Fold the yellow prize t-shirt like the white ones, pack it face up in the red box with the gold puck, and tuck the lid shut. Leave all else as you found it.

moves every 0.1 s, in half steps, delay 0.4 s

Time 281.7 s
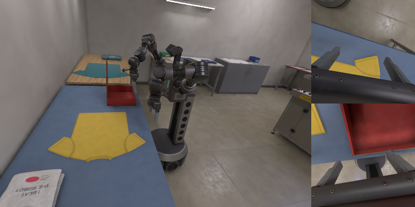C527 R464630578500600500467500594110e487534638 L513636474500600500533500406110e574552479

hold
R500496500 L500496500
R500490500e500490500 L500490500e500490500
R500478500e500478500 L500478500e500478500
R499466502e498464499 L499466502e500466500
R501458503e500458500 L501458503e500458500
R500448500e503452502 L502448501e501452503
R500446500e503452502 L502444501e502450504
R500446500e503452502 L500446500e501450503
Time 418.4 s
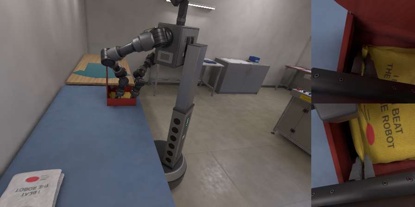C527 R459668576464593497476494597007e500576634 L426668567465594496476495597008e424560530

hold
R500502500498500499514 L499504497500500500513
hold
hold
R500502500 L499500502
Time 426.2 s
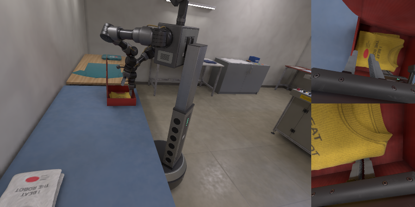C527 R455670616498600499475500597007e494563647 L442625570471595492475500597028e420523552

hold
hold
R500492500
R500484500
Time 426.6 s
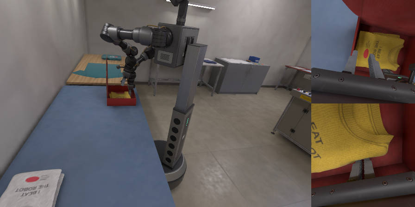C527 R453670616498600499475500597007e493563645 L442625570471595492475500597028e420523552

R500466500
R503452502500500500511e488464530
R503434502500494500500e487450537
R506426501500486500531e485446535 L502498501
R507424497501478498500
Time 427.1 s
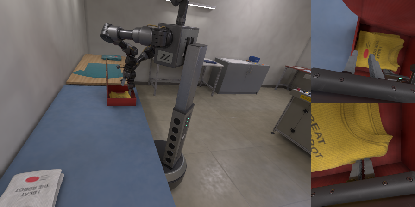C527 R453669616497600499475500597007e493562646 L442625570471595492475500597028e420523552

R509430496502472497538
R510430492500468496500
R512428491500466496523
R512432491501470498500
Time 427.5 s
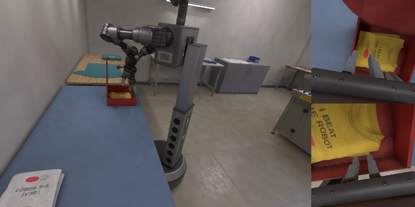C527 R454655616497600499469500595028e491553652 L442625570471595492475500597028e420523552

R511440493501476498508
R510454495501482498500e492460505
R507466497501486498500e493468500 L500500500
R504482498e496482500
